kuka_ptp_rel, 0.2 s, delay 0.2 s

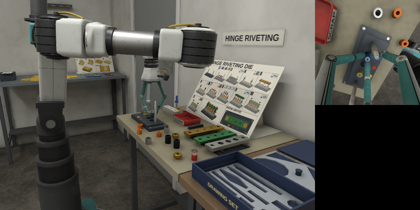R joints 91 37 -89 118 -94 90 87, 403 -56 52, 0 0 -100, -99 11 0, 13, tips 0 -13 199, 11 7 199, -11 6 199. Torso joints 281. Base. Camera 28 -931 356, 40 88 -27, 91 -42 0

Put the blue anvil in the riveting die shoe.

PTP_REL {A1 -0.26, A2 0.10, A3 -0.17, A4 -0.03, A5 -0.34, A6 -0.21, A7 -0.12}
GRIP(0.5)
